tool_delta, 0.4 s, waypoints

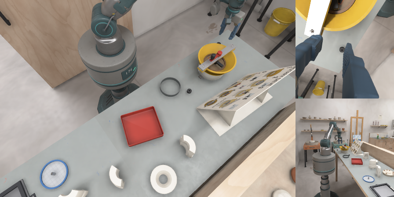R 432 752 802, 1 100 1, -74 0 68, 48. Base. Camera 928, 0 90 45, 100 0 0

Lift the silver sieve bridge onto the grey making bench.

R607461480500501520500 B500500500
